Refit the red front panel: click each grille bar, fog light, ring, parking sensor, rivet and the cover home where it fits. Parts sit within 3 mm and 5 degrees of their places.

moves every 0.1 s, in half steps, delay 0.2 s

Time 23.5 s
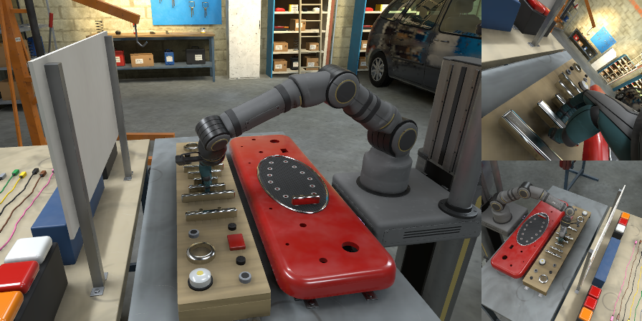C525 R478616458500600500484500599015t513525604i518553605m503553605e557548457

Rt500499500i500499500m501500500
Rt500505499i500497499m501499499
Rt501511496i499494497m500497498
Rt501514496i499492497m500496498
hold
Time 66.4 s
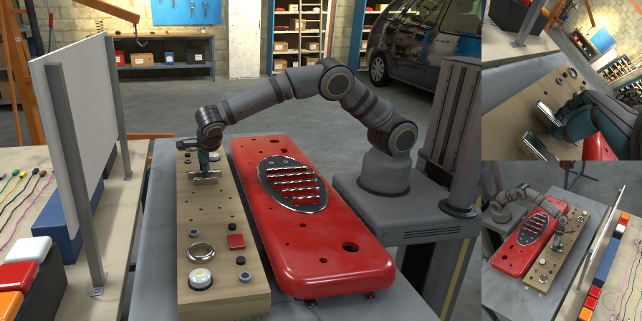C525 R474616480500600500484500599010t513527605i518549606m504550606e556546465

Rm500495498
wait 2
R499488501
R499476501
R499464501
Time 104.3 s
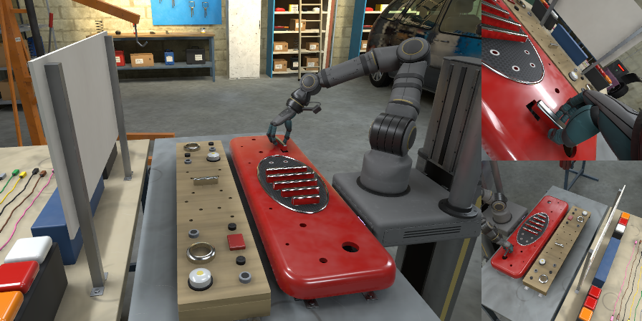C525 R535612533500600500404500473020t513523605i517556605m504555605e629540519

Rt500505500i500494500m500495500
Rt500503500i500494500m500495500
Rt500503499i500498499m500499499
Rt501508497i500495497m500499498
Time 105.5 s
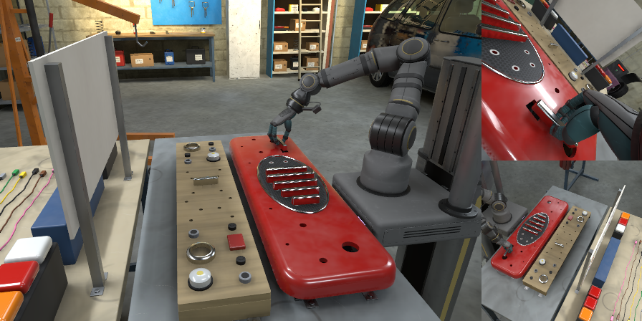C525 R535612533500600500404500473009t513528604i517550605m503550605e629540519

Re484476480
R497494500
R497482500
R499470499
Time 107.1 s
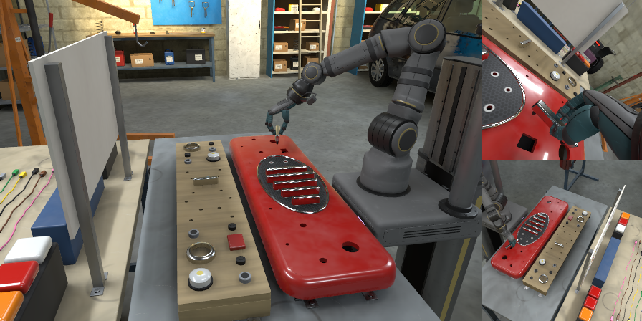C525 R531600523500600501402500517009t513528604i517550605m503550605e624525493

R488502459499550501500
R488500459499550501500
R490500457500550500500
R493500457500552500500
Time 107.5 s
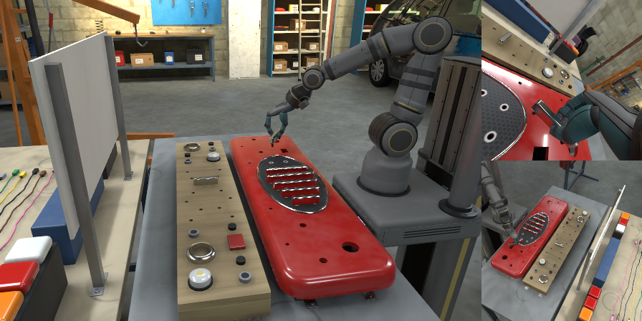C525 R529600517499600500410499544009t513528604i517550605m503550605e621522482

R494500459500552500500
R497500459500552500500
R497500459500552500500
R498500458501552501500
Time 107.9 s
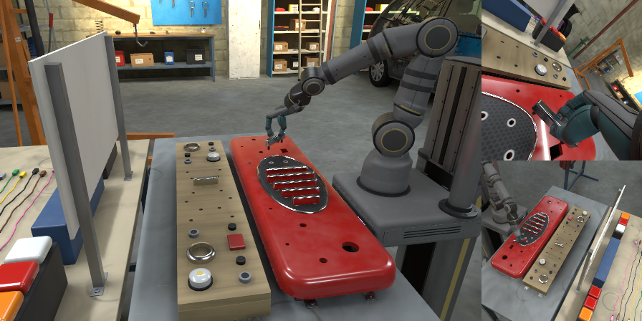C525 R528600511500600501423500564009t513528604i517550605m503550605e619522476

R500500459501550501500
R502500459501550501500
R504498460500550500500
R505498459500552500500
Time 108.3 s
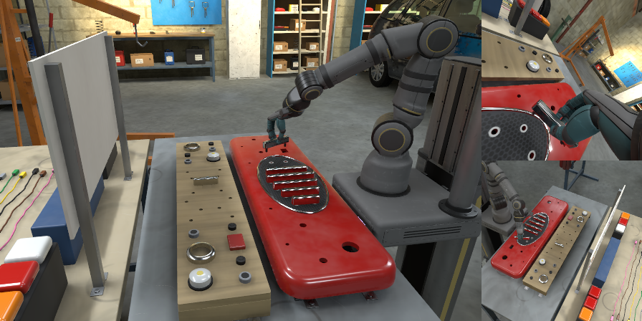C525 R528601504500600501447499585009t513528604i517550605m503550605e615522472

R507500461500552500500
R510504455500546500500
R511508448500536500500
R513516449500524500500
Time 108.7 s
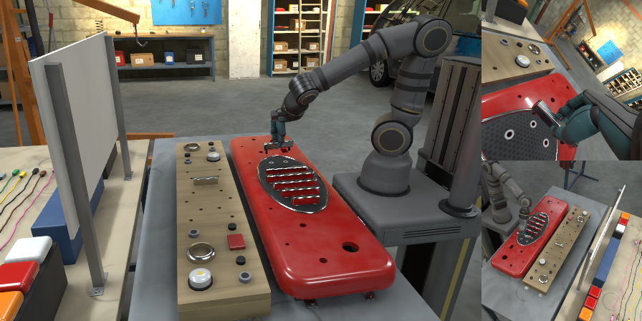C525 R529600498500600502470498595009t513528604i517550605m503550605e612521472

R509522461
R506522478
hold
R500506497499500499500
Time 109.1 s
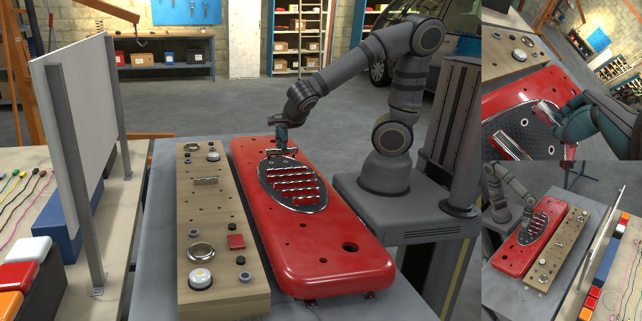C525 R531603491499600502483498599009t513528604i517550605m503550605e608521473

R499502499
hold
hold
hold
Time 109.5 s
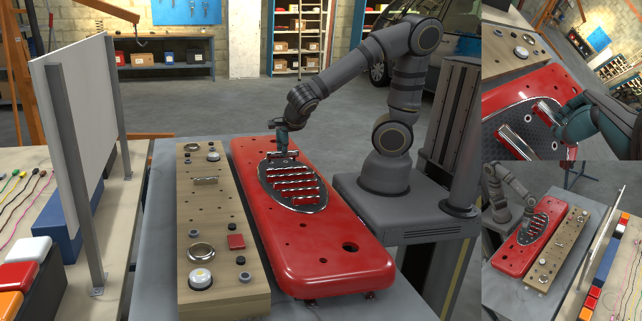C525 R532604490500600502483498599009t513528604i517550605m503550605e607521473

hold
R500504500
R500508497t501511497m501495498
R502512496
R500514494
R500514494
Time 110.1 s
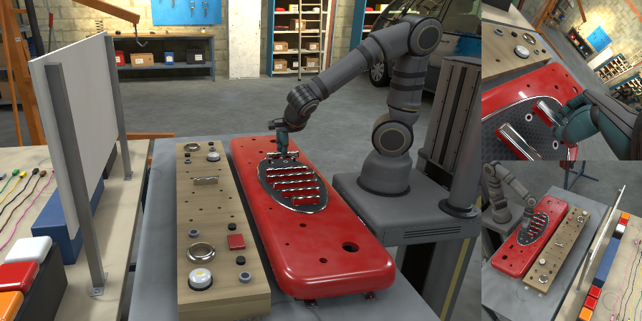C525 R532605489500600502483498599009t512528604i517549605m504550605e607521474

R500514494501498501500
R500514497
R499514501
R500514506500500500500
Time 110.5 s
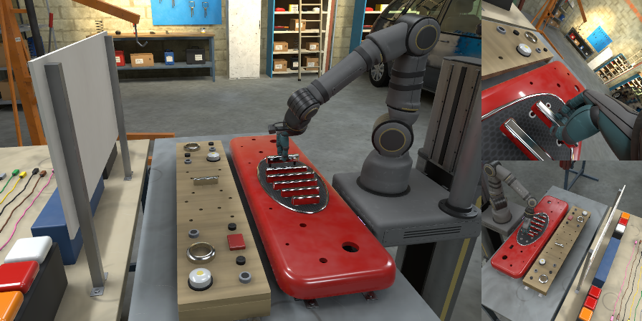C525 R532607488500600502483498599009t512527604i517549605m504550605e606521474

R498512507
R500512506
R499512501
R497516500
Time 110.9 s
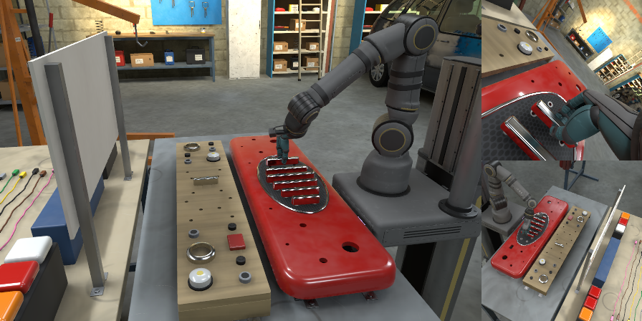C525 R532609489500600502483498598009t512527604i517549605m504550605e604521474

R497516500t502513496
R497500500
hold
hold
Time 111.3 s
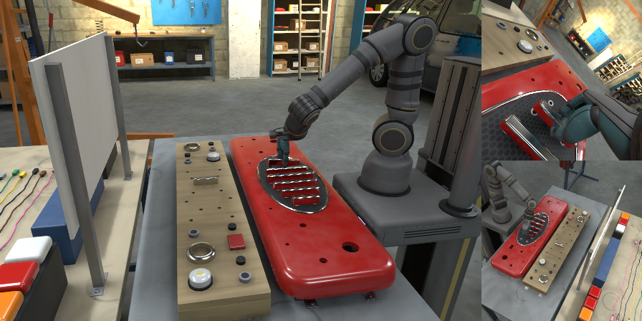C525 R532611489499600502483498598009t511528604i517549605m504550605e603521475

hold
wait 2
R494488500
R494478500
R493472510
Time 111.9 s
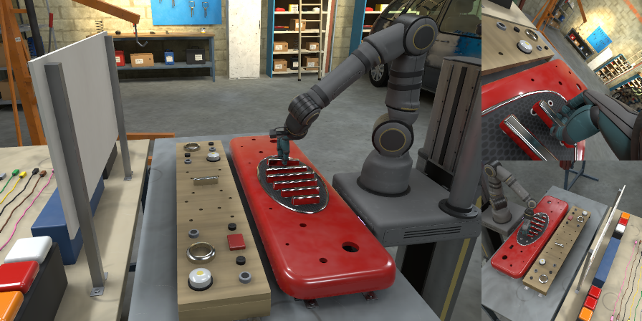C525 R532610489499600502483498599009t512528604i517549605m504550605e604521474

R495476521
R495488524
R497500520
R497506511
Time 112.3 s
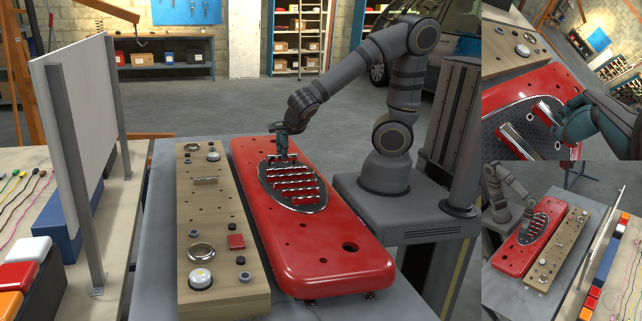C525 R532606491500600502483498598009t512527604i517549605m504550605e606521474

hold
Rt503513496
hold
hold
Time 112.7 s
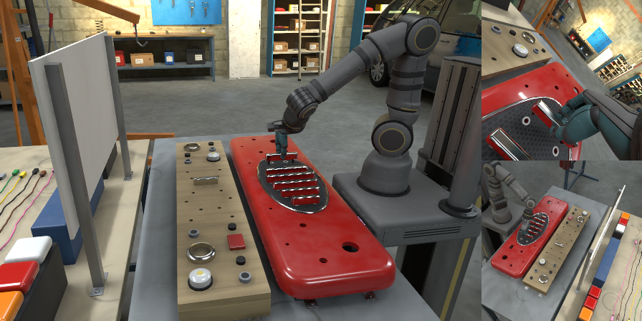C525 R531607492500600502483498598009t512527604i517549605m504550605e606521474

hold
hold
R497500503
hold
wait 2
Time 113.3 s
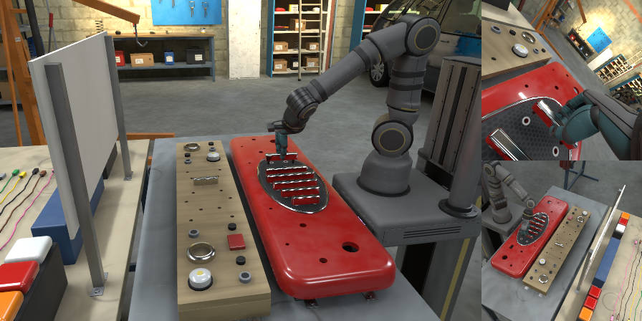C525 R531607492500600502483498598009t513527604i517549605m504549605e606521474

hold
R499502501
R499506501
R500512500
R500514500
R500514500
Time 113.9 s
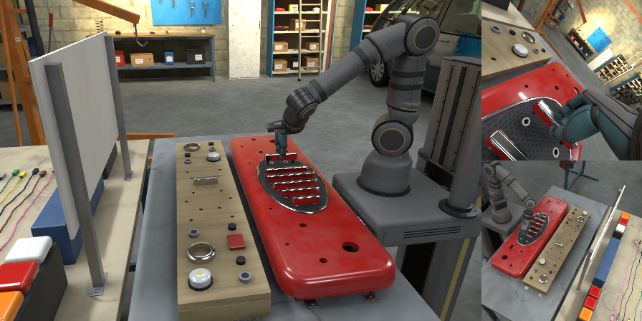C525 R531608493500600502483498598009t513527604i517549605m504549605e605521474

R499514501
R499516501
R499500501
hold
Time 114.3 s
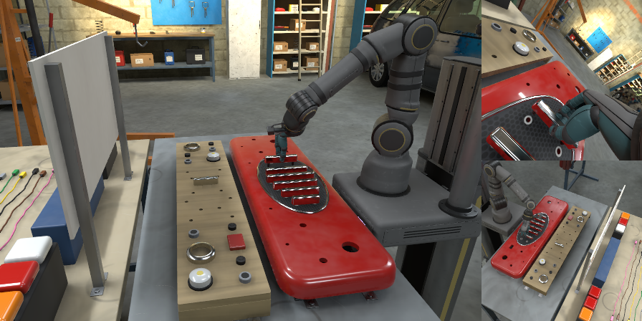C525 R531609493499600502483498598009t513527604i517549605m504549605e604521475

hold
hold
hold
Rt501513496m500497499
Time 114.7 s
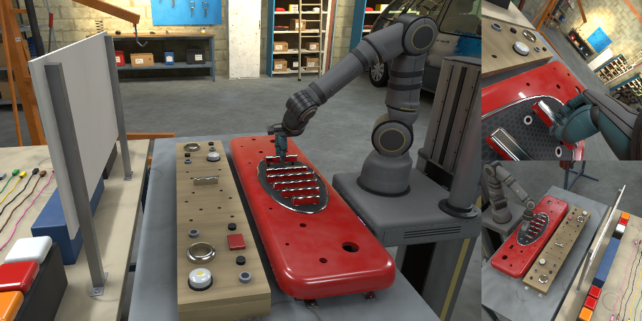C525 R531609493500600502483498598009t513527604i517549605m504549605e604521475

R499500501
R499496501
R500492500
R500492497
R500494492500498500500
R502496487
R502498484
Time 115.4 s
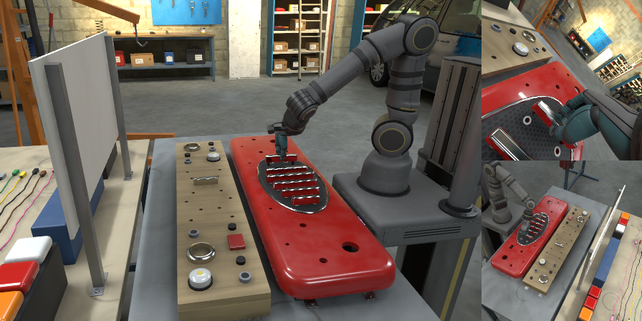C525 R531608492499600502483498598009t513527604i517549605m504550605e605521474

R503500486503498500500
R502500484503496500500
R500500486
R500502489
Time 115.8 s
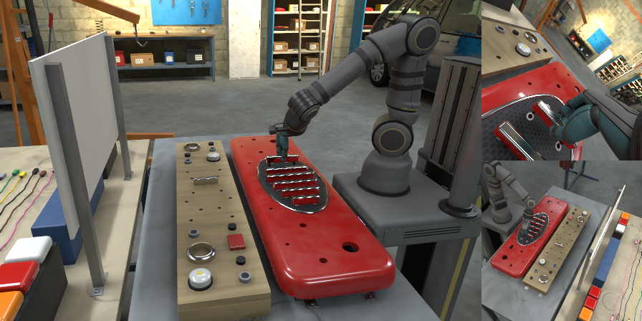C525 R532608490499600503482497598009t513527604i517549605m504550605e606521474

R500506497
R498510504
R498512507
R497514506
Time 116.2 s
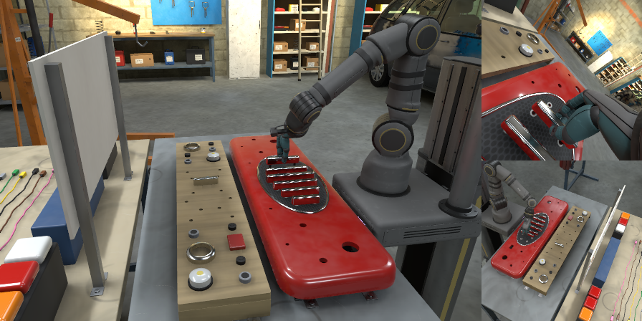C525 R532609489499600503480496598009t513527604i517549605m504550605e605521474

R499512501
R500512500
R500512500
R500510500
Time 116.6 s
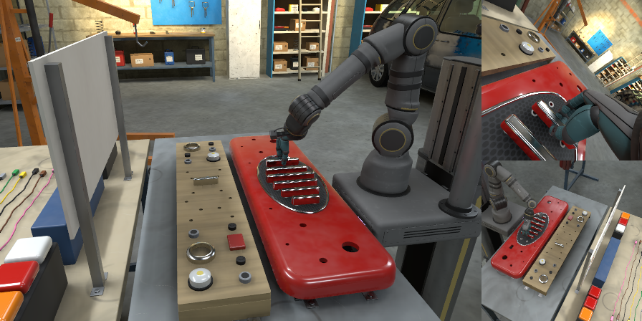C525 R532611489499600503480497598009t513527604i517549605m504550605e604521474

hold
R497502500
hold
hold
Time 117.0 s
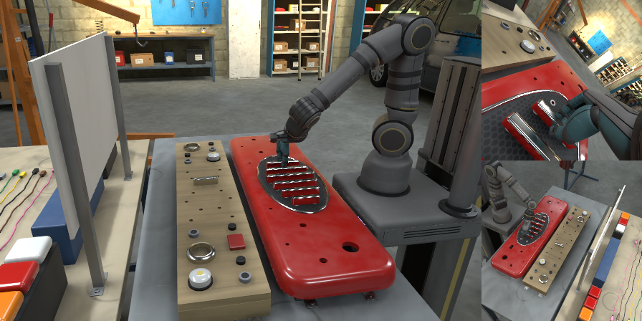C525 R532612489499600503480496598009t513528604i517549605m504550605e603521475

hold
R499504501t500516494i500490496m500495498
R499508501t502525489i499483493m500492496
R499512501t503529486i499480491m500490495
R500518500t503530486i500480490
